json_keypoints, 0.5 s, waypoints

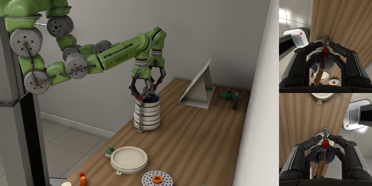R 536 -43 224, 0 0 -100, -98 18 0, 15, tips 18 -16 147, 18 15 146, -18 16 147, -18 -16 147. L 610 154 223, 1 0 -100, 98 -18 1, 15, tips 19 15 147, 18 -15 147, -18 -15 147, -18 16 147. Base. Camera 576 -1199 724, -4 92 -39, 100 5 3
{"right": {"points": [536.2, -43.2, 343.8, 552.9, -46.2, 223.7, 518.8, -40.2, 223.8], "thumb": [18.3, -15.6, 146.6], "index": [18.4, 15.0, 146.2], "middle": [-18.4, 15.8, 146.7], "ring": [-18.4, -15.8, 147.1]}, "left": {"points": [609.8, 154.4, 342.8, 627.6, 151.2, 222.9, 593.3, 157.4, 222.7], "thumb": [18.7, 15.5, 146.8], "index": [18.4, -15.3, 146.7], "middle": [-18.4, -15.1, 146.7], "ring": [-18.4, 15.8, 146.8]}, "base": [0.0, 0.0, 0.000]}

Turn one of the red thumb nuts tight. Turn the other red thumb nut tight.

{"right": {"points": [550.4, -38.5, 338.7, 563.9, -27.5, 218.7, 537.9, -50.6, 218.7], "thumb": [18.1, -15.3, 146.8], "index": [18.4, 15.3, 146.3], "middle": [-18.4, 15.7, 146.8], "ring": [-18.4, -15.9, 147.1]}, "left": {"points": [595.6, 150.4, 337.4, 608.7, 161.9, 217.4, 582.7, 139.0, 217.4], "thumb": [18.7, 16.2, 146.8], "index": [18.4, -15.2, 146.3], "middle": [-18.4, -15.3, 147.4], "ring": [-18.4, 15.4, 146.9]}}
